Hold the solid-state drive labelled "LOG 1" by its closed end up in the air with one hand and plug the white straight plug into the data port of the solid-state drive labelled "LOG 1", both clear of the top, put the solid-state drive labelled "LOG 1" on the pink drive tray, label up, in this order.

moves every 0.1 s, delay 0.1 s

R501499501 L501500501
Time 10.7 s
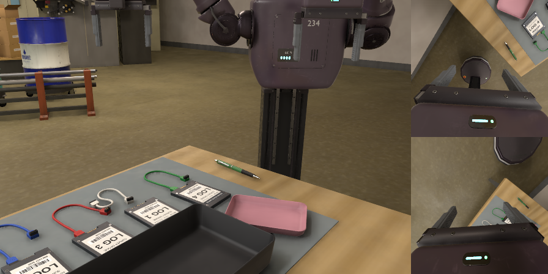C520 R452530493500600500600500494110e476463565 L564533454500600500400500506110e614467515

hold
R499499502499499500500
R497499502498497499500 L502499502
R494499502497495499500
R491499502496493499500
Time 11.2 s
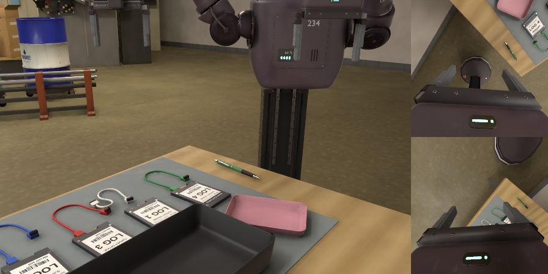C520 R450530493501600498600499497110e475463566 L564533454500600500400500506110e614467515

R488499503495491498500e489509507
R485500503493489498500e486512509
R482501503492487498500e486513511
R481503503491485499500e485514511
R480505503490484499500e484516512
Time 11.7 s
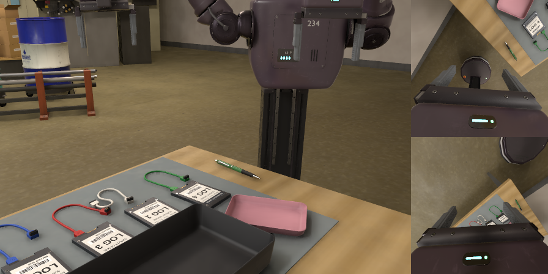C520 R442530494506599487598496518110e469468572 L564533454500600500400500506110e614467515

R479507502489482500500e483519512
R479509501488480501500e482523511
R479512500488479502500e482525510
R480515498487478502500e482527509
R482518495486477504500e481530507
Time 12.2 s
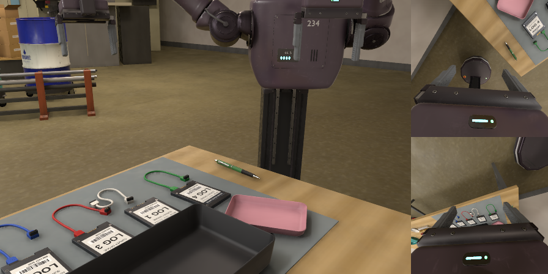C520 R429536494514594469584505553110e460480580 L564533454500600500400500506110e614467515

R485521493485476505500e482533505
R487523489484475507500e483534501
R490525485484474509500e484535497
R494525481484473510500e486534493
R499525477484473511500e487536489
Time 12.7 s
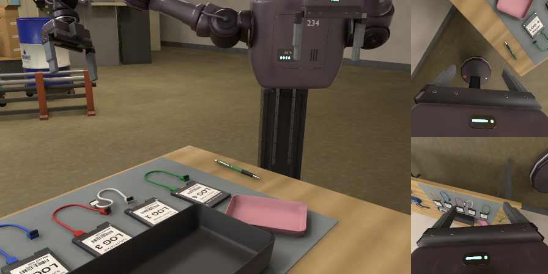C520 R421549488523584451548534581110e451498583 L564533454500600500400500506110e614467515

R503525473483473512500e489535486
R507523469483473514500e491533484
R511521466483473516500e493531479
R515518464483473516500e494528476
R518515462483474517500e497525473
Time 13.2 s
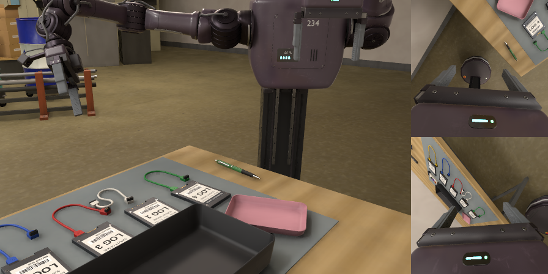C520 R424563470531574440492565576110e445516576 L564533454500600500400500506110e614467515

R521511460483474518500e499524472
R524508459483475518500e501520470
R526504460483476518500
R527500462484477519500
R527497464485479519500
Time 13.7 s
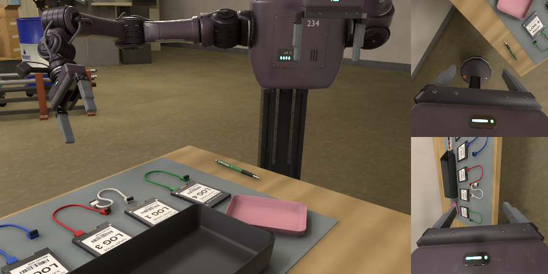C520 R434568449537567435443571541110e445527561 L564533454500600500400500506110e614467515

R527494465485480518500e506505471
R526493468486482517500e507502475
R525491471487484516500e507502476
R523491474488485515500e508500477
R521490478490487514500
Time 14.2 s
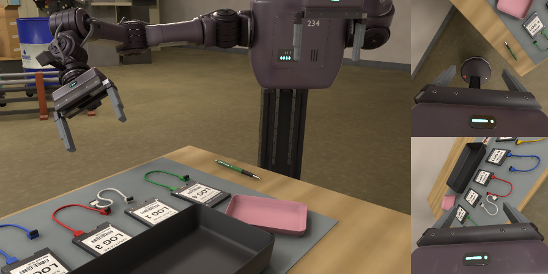C520 R449565428540562432413548493110e448529547 L564533454500600500400500506110e614467515

R519490482491489513500
R516491485492491511500
R513492488494493508500
R510493492496494506500
R507495496497496504500
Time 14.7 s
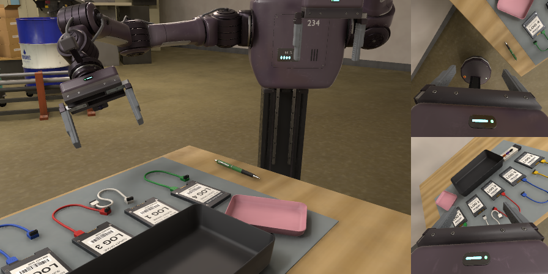C520 R457561418540561431408527471110e451528539 L564533454500600500400500506110e614466515

R504497498
hold
hold
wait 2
R502498502
R503498503
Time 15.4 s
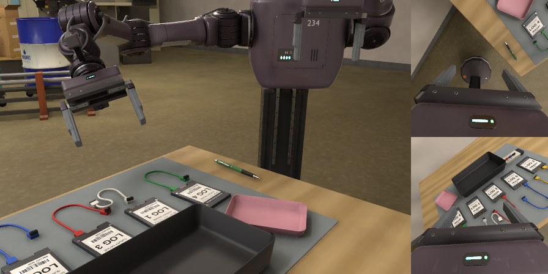C520 R458560417540560431408524468110e451528537 L564533454500600500400500506110e614466515

hold
hold
R500501501500498502460 L501500501499502501460
R498505500500496504460 L501501500498504502460
R495511497500494506460 L501502499496506503460
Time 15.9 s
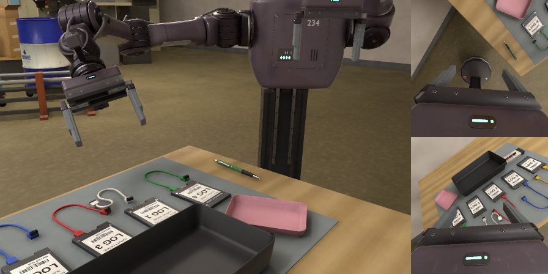C520 R458561417540561432408522466110e451528537 L564533454499600499400499509110e615466515

R493518496501491508500 L500503498494509505500
R490523495501488510460 L499503497492513506460
R489525494501487511460 L498503497492514507460
R491523495501489510460 L498503497492513506460
R492519497501492509460 L499502497493511506467
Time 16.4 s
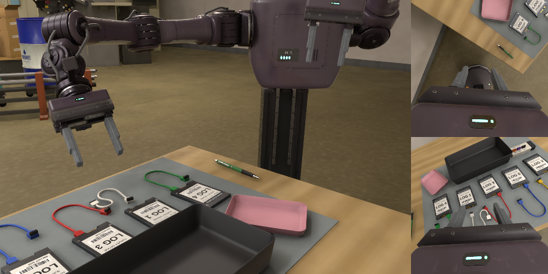C520 R452573414542569441415509449058e460524523 L563535451488599488405492530045e629466512

R492516498500494508470 L498501498493511506500
R494515499500495506500 L498502498492513506500
R497517502500496504500 L498503498492514506500e520505498
R500516503 L498503497492515507500
R501512503e499508500 L498502497491515507500
